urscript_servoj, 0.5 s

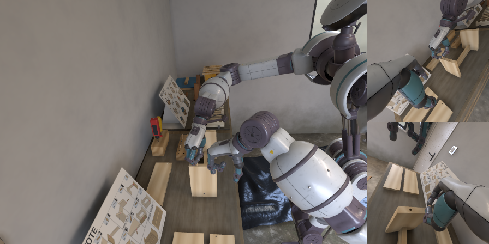R joints 86 26 -85 104 62 -47 19, 635 173 1035, 6 14 -99, 45 88 16, 0, tips 25 45 133, 27 69 136, 9 55 85. L joints 23 58 7 131 69 -88 9, 517 353 1136, 0 0 -100, -89 45 0, 41, tips 22 -16 154, 22 -100 155, 9 -54 93. Torso joints 545. Base. Camera 531 980 1704, 15 -86 -49, -99 -12 -9
servoj([1.4986, 0.4599, -1.4785, 1.8120, 1.0877, -0.8195, 0.3238]) # right
rq_move(255) # right
set_thumb([0.025, 0.045, 0.133]) # right
set_index([0.027, 0.069, 0.136]) # right
set_middle([0.009, 0.055, 0.085]) # right
servoj([0.4050, 1.0105, 0.1267, 2.2793, 1.2046, -1.5322, 0.1522]) # left
rq_move(167) # left
set_thumb([0.022, -0.016, 0.154]) # left
set_index([0.022, -0.100, 0.155]) # left
set_middle([0.009, -0.054, 0.093]) # left
set_torso([0.545])
set_base([0.000, 0.000, 0.0000])

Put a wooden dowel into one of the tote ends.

servoj([1.4923, 0.4591, -1.4806, 1.8089, 1.0821, -0.8151, 0.3223]) # right
set_thumb([0.025, 0.046, 0.132]) # right
set_index([0.027, 0.068, 0.135]) # right
servoj([0.4055, 1.0103, 0.1260, 2.2784, 1.2046, -1.5321, 0.1519]) # left
set_thumb([0.022, -0.015, 0.154]) # left
set_base([0.000, 0.000, 0.0001])
